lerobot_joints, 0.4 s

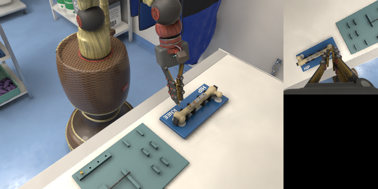R joints 25 1 24 93 -1 43 -162, 585 -265 136, 29 -15 -94, -66 -74 -9, 7. Torso joints 46. Base. Camera 757 -825 730, -34 61 -72, 88 48 0
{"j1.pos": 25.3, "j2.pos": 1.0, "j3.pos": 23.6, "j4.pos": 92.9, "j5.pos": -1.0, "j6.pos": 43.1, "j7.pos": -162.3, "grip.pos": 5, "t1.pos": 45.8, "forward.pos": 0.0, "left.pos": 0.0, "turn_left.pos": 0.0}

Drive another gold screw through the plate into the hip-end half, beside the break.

{"j1.pos": 16.1, "j2.pos": 13.9, "j3.pos": 19.0, "j4.pos": 80.8, "j5.pos": -0.3, "j6.pos": 63.6, "j7.pos": -164.8, "grip.pos": 0, "t1.pos": 45.8, "forward.pos": -0.2, "left.pos": 0.0, "turn_left.pos": 0.0}
